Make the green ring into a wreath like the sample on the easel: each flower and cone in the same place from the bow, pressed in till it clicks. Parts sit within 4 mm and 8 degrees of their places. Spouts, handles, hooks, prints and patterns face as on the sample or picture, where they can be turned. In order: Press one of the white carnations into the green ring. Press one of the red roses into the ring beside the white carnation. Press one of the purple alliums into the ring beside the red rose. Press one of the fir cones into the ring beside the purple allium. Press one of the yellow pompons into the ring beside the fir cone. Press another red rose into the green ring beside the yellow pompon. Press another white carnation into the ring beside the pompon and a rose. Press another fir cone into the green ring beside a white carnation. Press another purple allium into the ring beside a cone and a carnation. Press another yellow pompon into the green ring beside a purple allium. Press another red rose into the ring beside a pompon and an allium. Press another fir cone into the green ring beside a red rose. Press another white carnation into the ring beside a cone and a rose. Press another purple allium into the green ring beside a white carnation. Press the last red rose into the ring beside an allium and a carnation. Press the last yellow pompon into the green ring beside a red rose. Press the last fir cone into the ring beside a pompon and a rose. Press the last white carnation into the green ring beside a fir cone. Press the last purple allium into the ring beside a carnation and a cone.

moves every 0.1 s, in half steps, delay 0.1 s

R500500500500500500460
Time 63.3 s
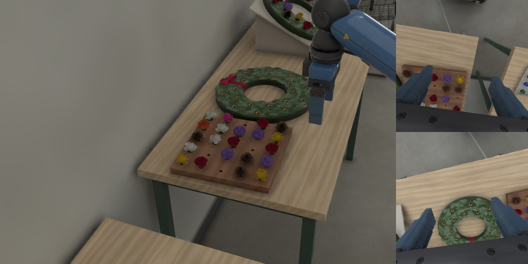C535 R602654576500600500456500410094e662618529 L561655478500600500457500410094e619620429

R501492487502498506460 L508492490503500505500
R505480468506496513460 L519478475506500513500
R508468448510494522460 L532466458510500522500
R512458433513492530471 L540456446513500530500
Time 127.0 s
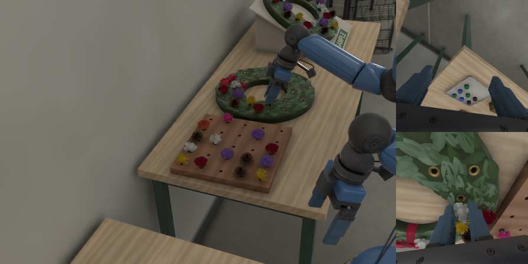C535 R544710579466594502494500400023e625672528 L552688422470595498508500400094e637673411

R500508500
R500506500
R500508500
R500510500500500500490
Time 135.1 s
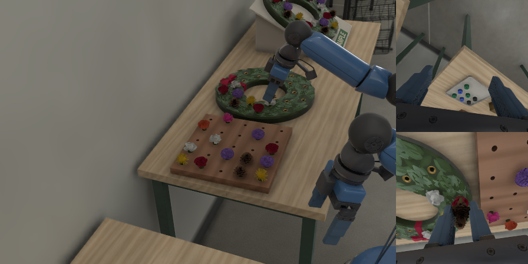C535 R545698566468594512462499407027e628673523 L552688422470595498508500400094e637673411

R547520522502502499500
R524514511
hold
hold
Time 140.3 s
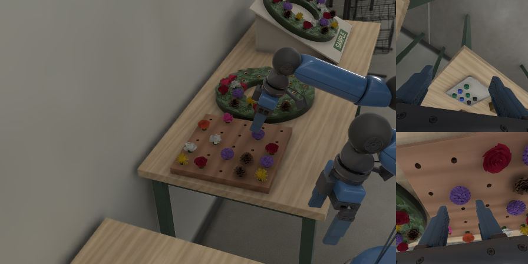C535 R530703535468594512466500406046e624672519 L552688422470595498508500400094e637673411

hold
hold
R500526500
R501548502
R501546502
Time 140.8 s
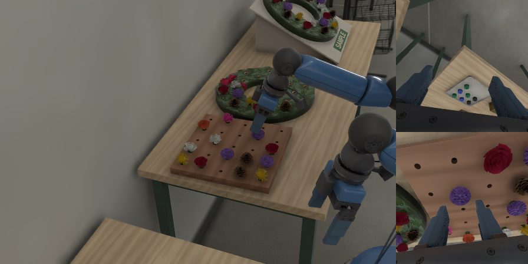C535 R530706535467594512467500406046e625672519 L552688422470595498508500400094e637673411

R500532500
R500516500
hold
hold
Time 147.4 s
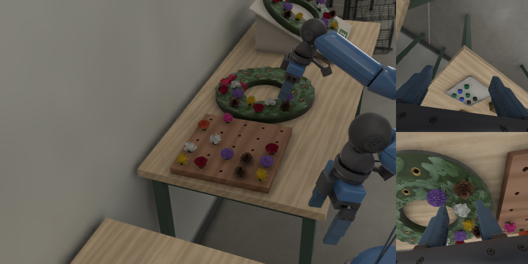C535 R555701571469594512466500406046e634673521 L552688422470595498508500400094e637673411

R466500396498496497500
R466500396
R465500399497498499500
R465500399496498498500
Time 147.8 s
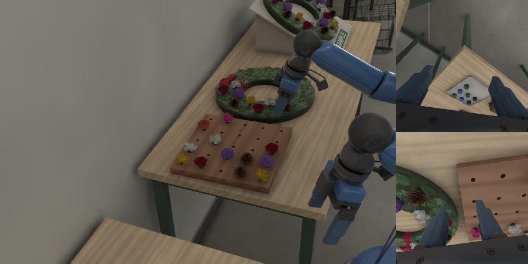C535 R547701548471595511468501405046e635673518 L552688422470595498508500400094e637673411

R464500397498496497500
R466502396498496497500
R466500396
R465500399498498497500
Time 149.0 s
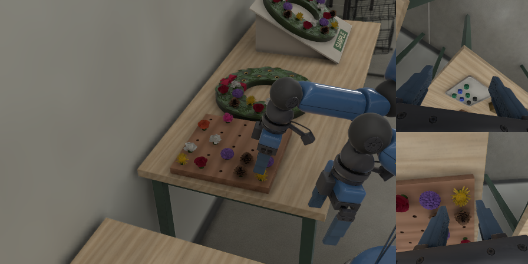C535 R527703490476597507473500404046e614670509 L552688422470595498508500400094e637673411

hold
R501526502
R501552502
R501550502
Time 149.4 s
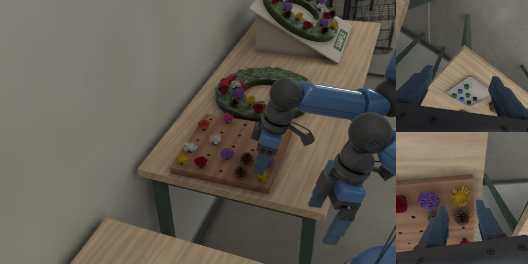C535 R527706490476597507473500404046e615670509 L552688422470595498508500400094e637673411

R500532500
R500516500
hold
hold
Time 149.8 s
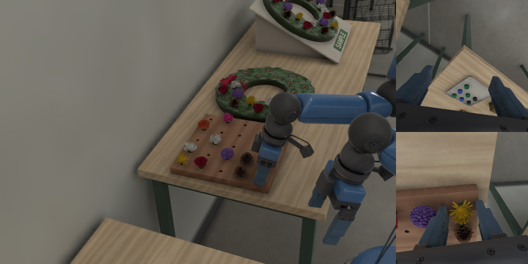C535 R527714490476597507473500404046e616670510 L552688422470595498508500400094e637673411

R500500500500500500480
hold
hold
hold
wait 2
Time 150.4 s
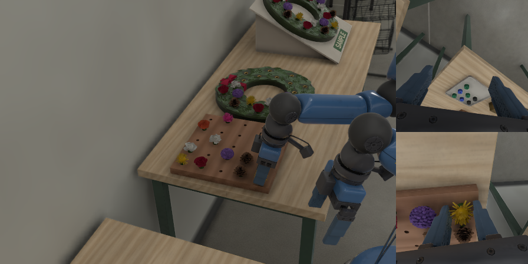C535 R527714490476597507473500404034e616670510 L552688422470595498508500400094e637673411

R501494502
R501472502
R503448505
R513436527500502500500
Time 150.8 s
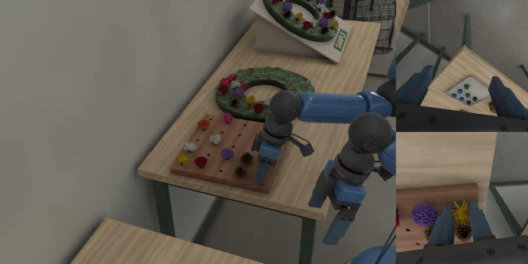C535 R527711490476597507473500404028e616670510 L552688422470595498508500400094e637673411

R527438556500504500500
R538460578500504500500
R544482590500504500500
R545494595502506499500
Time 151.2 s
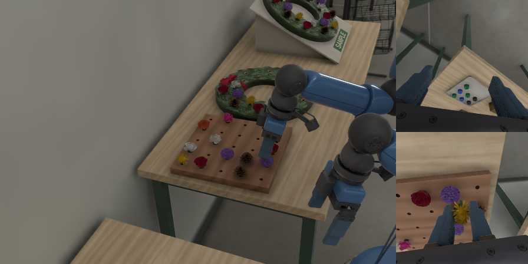C535 R534699503476597507471499404028e622672514 L552688422470595498508500400094e637673411

R545498595502506499500
R547502594502506499500
R547502594500506500500
R546500597500506500500
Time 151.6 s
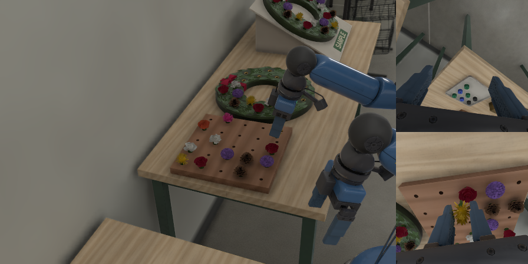C535 R543698521477597508467500406028e630673517 L552688422470595498508500400094e637673411

R546500597
R545500595502504499500
R545500595502506499500
R545500595502506499500
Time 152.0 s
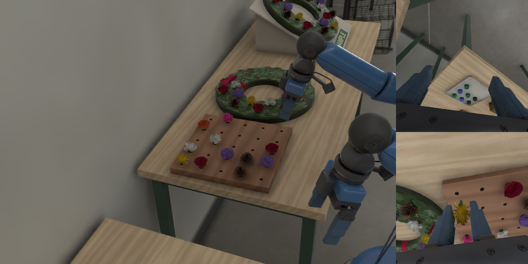C535 R553698542477597508464499407028e637673518 L552688422470595498508500400094e637673411

R545502595502506499500
R546502597502506499500
R546500597502506499500
R546502597502506499500
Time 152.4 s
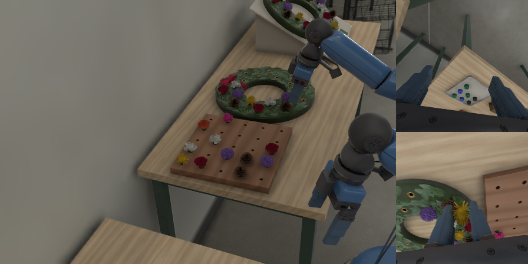C535 R563698563477597509460499408028e638673518 L552688422470595498508500400094e637673411

R543506592
R533514574502504499500
R522520552
R511514528
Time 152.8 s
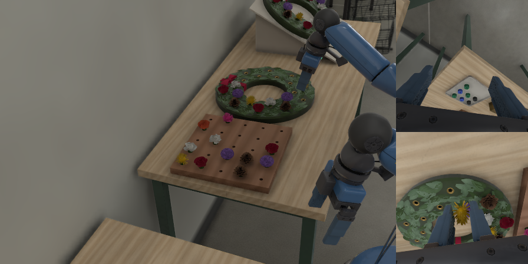C535 R572700582478597510457499410028e635673521 L552688422470595498508500400094e637673411

hold
R500500500
hold
R500504500500502500500
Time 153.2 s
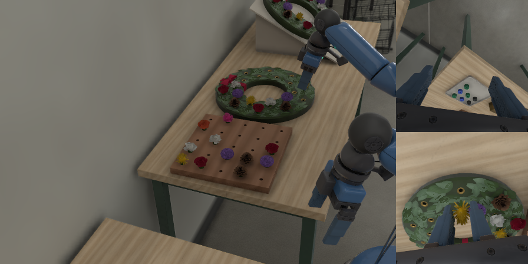C535 R573702585478597511456500410028e635673522 L552688422470595498508500400094e637673411

R500522500
R499542498500500500490
R499544498500500500490
R500534500501500502490
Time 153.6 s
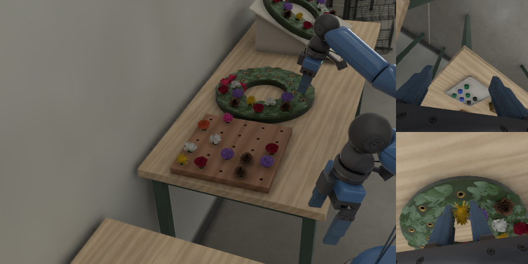C535 R573707585478597511456500410028e636673521 L552688422470595498508500400094e637673411

R501522502501500502490
R501516502
R500510500
R500506500500500500492
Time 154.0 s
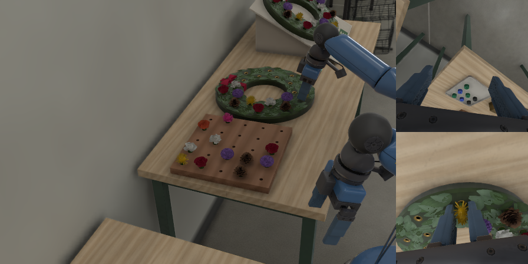C535 R573713585478597511456500410023e637673520 L552688422470595498508500400094e637673411

R500506500
R500508500500500500504
R500514500
R500518500
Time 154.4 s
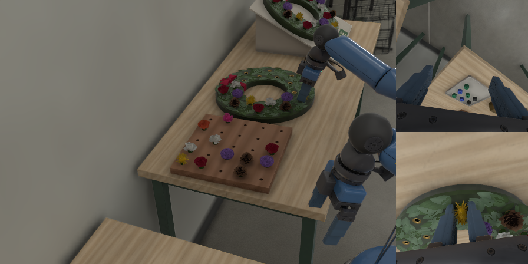C535 R573714585477597511456500410021e637673519 L552688422470595498508500400094e637673411

R500524500
R500530500
hold
R500532500
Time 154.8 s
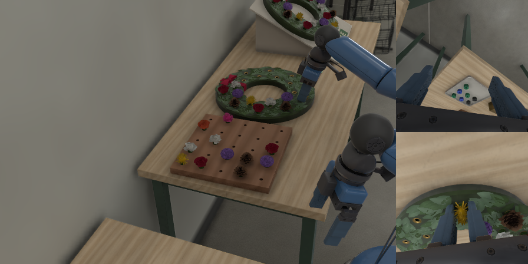C535 R573714585476596512456500410022e637673519 L552688422470595498508500400094e637673411

hold
hold
R500514500
R500498500
R500496500
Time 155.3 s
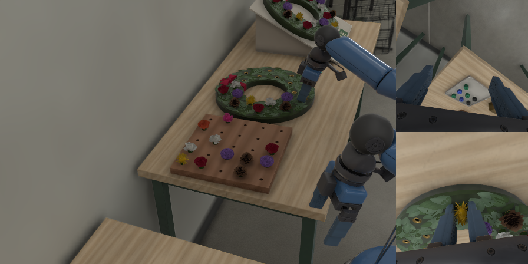C535 R573714585477597512456500410022e637673519 L552688422470595498508500400094e637673411

hold
R500494500
hold
R500496500
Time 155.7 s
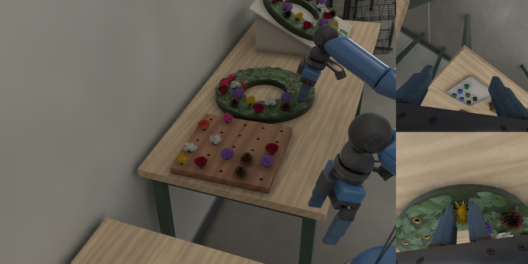C535 R573714585478597511456500410022e637673519 L552688422470595498508500400094e637673411

R500502500
R500508500500500500511
R500510500
hold
hold
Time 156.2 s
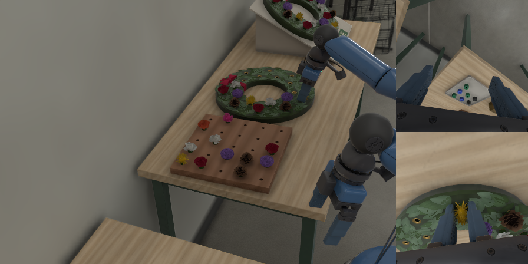C535 R573714585478597511456500410022e637673519 L552688422470595498508500400094e637673411

hold
hold
R500500500500500500513
R499478498
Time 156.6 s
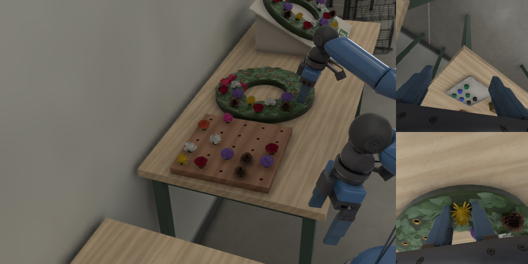C535 R573714585478597511456500410040e637673519 L552688422470595498508500400094e637673411

R496450493
R482438464501498502500
R468444432502496503500
R458466413502496503500
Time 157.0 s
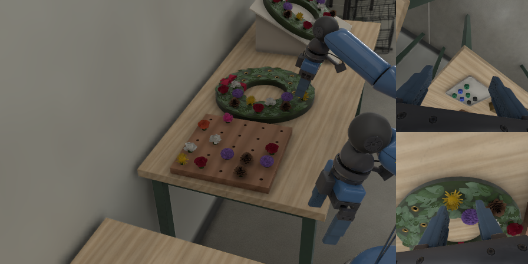C535 R569703578477597512457500410046e637673519 L552688422470595498508500400094e637673411

R452486405500496504500
R449498402500494504500
R449502402499494503500
R447500401500494504500
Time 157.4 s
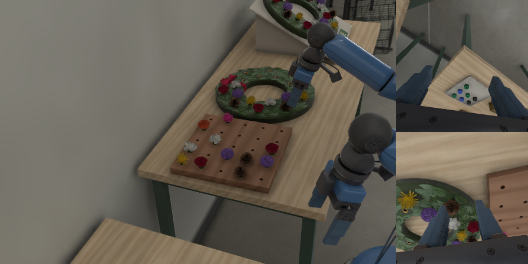C535 R560701559474596512460501408046e640673516 L552688422470595498508500400094e637673411

R447500401500494504500
R449500400500494504500
R449500400500496504500
R449500402500496504500
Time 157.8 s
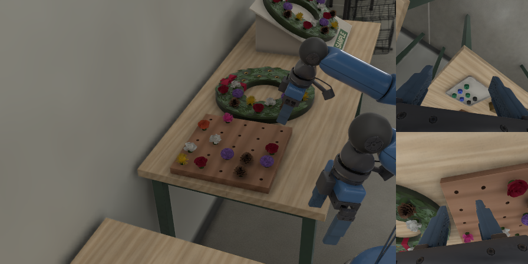C535 R547701535471595512463501407046e638673517 L552688422470595498508500400094e637673411

R449504407500494504500
R459510422
R470516443499496503500
R484512472
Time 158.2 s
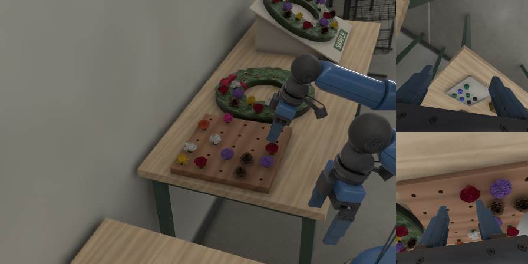C535 R539702519469594512466501406046e633673517 L552688422470595498508500400094e637673411

R496504491
R500500500498500501500
hold
R500504500
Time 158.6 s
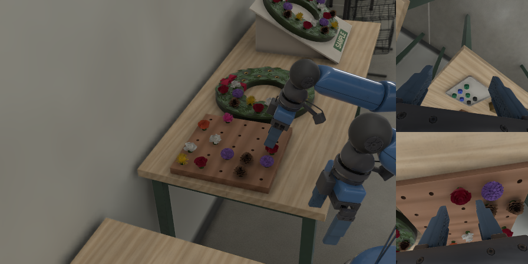C535 R538703517468594512467500406046e632673516 L552688422470595498508500400094e637673411

R500524500
R500546500
R500546500
R500532500
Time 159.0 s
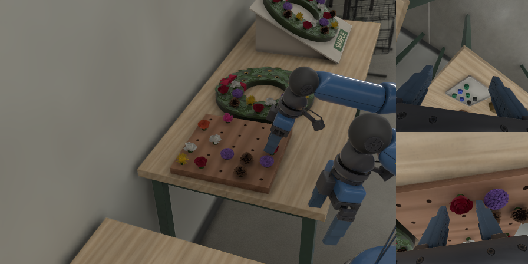C535 R538710517468594512467500406046e634673517 L552688422470595498508500400094e637673411

R502516499
hold
hold
R500498500500500500479
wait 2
